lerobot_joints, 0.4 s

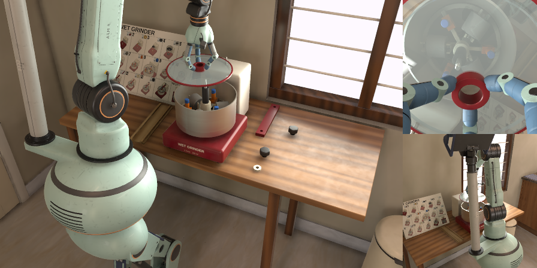R joints 19 2 116 4 56 -115, 356 -121 318, -1 1 -100, -6 100 1, 35, tips 0 -25 145, 22 14 145, -22 13 145. Torso joints 278. Base. Camera -765 -689 979, 71 36 -61, 44 -90 -2
{"j1.pos": 19.4, "j2.pos": 2.0, "j3.pos": 115.7, "j4.pos": 3.7, "j5.pos": 55.7, "j6.pos": -115.0, "grip.pos": 24, "thumb_x.pos": 0.0, "thumb_y.pos": -24.7, "thumb_z.pos": 144.5, "index_x.pos": 22.1, "index_y.pos": 13.5, "index_z.pos": 145.1, "middle_x.pos": -21.9, "middle_y.pos": 13.1, "middle_z.pos": 144.8, "t1.pos": 277.8, "forward.pos": 0.0, "left.pos": 0.0, "turn_left.pos": 0.0}

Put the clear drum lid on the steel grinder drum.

{"j1.pos": 21.8, "j2.pos": 6.6, "j3.pos": 118.3, "j4.pos": 4.2, "j5.pos": 48.3, "j6.pos": -118.1, "grip.pos": 14, "thumb_x.pos": 0.0, "thumb_y.pos": 3.2, "thumb_z.pos": 128.2, "index_x.pos": -15.0, "index_y.pos": -9.4, "index_z.pos": 116.1, "middle_x.pos": 14.0, "middle_y.pos": -6.2, "middle_z.pos": 119.8, "t1.pos": 277.9, "forward.pos": -0.1, "left.pos": -0.2, "turn_left.pos": 0.0}
